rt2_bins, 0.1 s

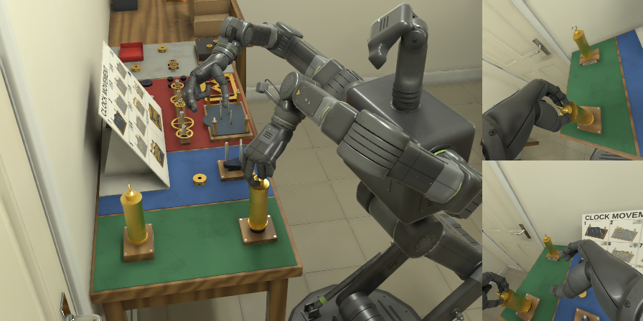R 413 -263 263, 15 75 -64, 98 -19 0, 62, tips 15 8 125, 24 85 126, 7 85 125, -10 40 66, -21 39 59. L 375 -45 179, 0 0 -100, -95 -32 0, 15, tips 16 -32 124, 24 -62 125, 6 -62 124, -10 -40 62, -21 -40 55. Base. Camera 795 825 969, -31 -73 -61, -92 40 0

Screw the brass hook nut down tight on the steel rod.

0 128 128 128 128 128 128 89 128 128 128 128 128 128 128 128 128 128 128 128 128 128 128 128 128 128 128 127 88 253 128 129 129 128 127 128 128 128 128 128 128 127 128 128 127 128 128 128
